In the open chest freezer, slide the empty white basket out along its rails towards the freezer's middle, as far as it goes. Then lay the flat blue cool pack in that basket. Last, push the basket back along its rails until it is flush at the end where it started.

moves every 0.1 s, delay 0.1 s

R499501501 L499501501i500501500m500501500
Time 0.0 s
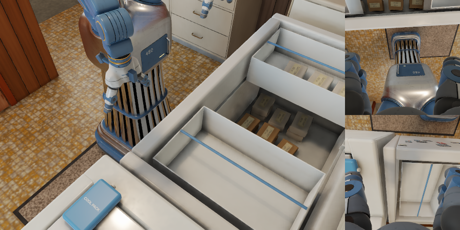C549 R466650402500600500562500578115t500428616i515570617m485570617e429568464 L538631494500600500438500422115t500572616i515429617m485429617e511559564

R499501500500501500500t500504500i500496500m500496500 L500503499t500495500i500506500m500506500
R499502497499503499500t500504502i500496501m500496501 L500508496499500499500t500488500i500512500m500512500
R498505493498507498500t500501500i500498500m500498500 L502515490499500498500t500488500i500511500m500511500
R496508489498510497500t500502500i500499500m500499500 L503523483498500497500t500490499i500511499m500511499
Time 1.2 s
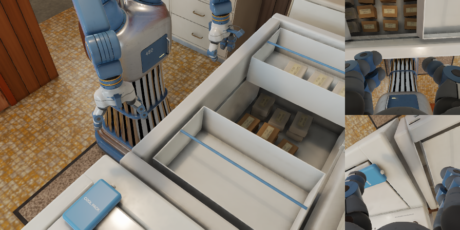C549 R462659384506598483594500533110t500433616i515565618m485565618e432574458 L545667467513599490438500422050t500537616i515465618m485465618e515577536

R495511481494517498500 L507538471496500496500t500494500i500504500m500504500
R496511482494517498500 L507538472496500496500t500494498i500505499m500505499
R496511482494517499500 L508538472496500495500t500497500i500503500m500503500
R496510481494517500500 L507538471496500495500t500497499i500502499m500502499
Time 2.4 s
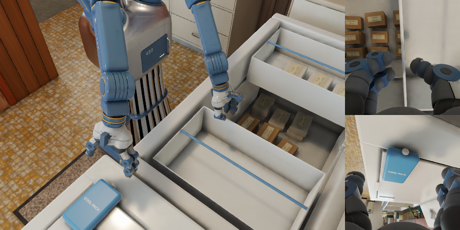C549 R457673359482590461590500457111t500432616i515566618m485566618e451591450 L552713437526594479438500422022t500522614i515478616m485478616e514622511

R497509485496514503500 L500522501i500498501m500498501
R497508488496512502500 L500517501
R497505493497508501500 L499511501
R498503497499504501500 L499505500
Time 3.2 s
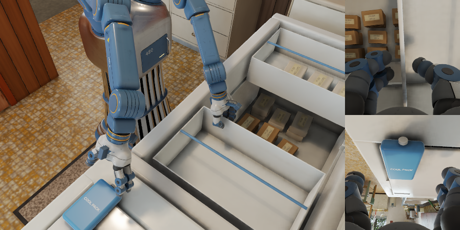C549 R456677352469587461578500437111t500432616i515566618m485566618e457607445 L552723437527594479438500422028t500526616i515476617m485476617e513631510

hold
hold
R499500502
R498500502 L499500501
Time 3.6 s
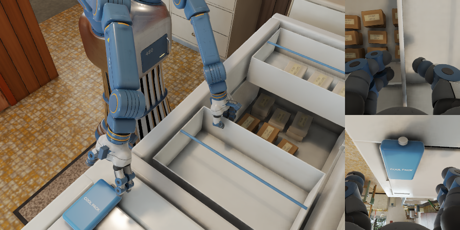C549 R456677352469587461578500438111t500432616i515566618m485566618e457606445 L552723437527594479438500422028t500526616i515476617m485476617e513631510

hold
hold
L499501501
hold
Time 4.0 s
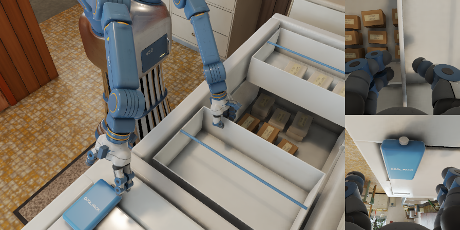C549 R455677352469587461578500438111t500432616i515566618m485566618e457606445 L552723437527594479438500422028t500526616i515476617m485476617e513631510

Rt500503500i500497500m500497500 Lt500496500i500503500m500503500
R499504500t500505500i500496500m500496500 Lt500495500i500505500m500505500
R497507498i500496500m500496500 Lt500495500
R495512496t500504500i500496500m500496500 Lt500495500i500505500m500505500
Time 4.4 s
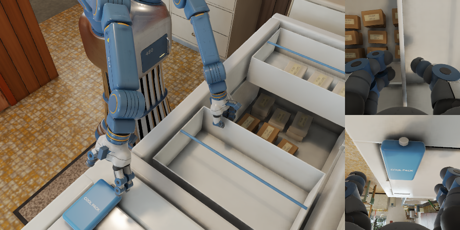C549 R455678351469587461578500438104t500436616i515562618m485562618e456607444 L552723437527594479438500422021t500522616i515479617m485479617e513631510

R493516493t500504500i500496500m500496500 Lt500495500i500505500m500505500
R492521492t500504500i500496500m500496500 Lt500495500i500505500m500505500
R492523491t500504500i500496500m500496500 Lt500494500i500505500m500505500
R492523491t500504500i500496500m500496500 Lt500494500i500506502m500506502
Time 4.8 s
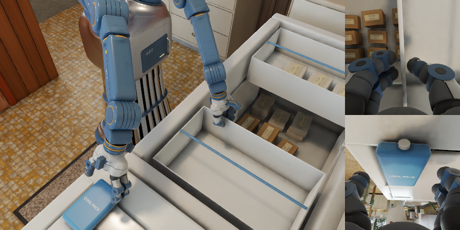C549 R452686348469587461578501438096t500440616i515559618m485559618e455613442 L552723437527594479438500422012t500518616i515483618m485483618e513631510

R492521492t500504500i500496500m500496500 Lt500494500i500507503m500507503
R493516494t500504500i500496500m500496500 Li500508501m500508501
R495511496t500504500i500496500m500496500 Lt500500499i500508498m500508498
R498506498t500501500i500501500m500496500 Lt500497498i500505498m500505498
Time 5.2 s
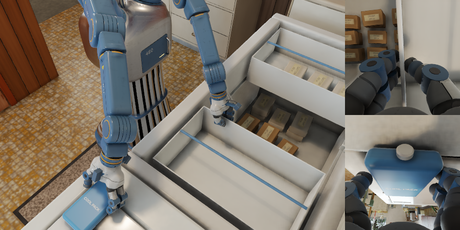C549 R449694344469587461578500438088t500444616i515555618m485554618e451625438 L552723437527594479438500422002t500513617i515489621m485489621e513631510

R499503500t500503500i500497500m500497500 L501501502t500489493i500508495m500508495
R499502500t500511500i500491500m500491500 L503500505t500482488i500513492m500512492
Rt500520499i500484500m501486500 L508500512t500480486i500515490m500515490
Rt500521499i500484500m501484500 L517499524
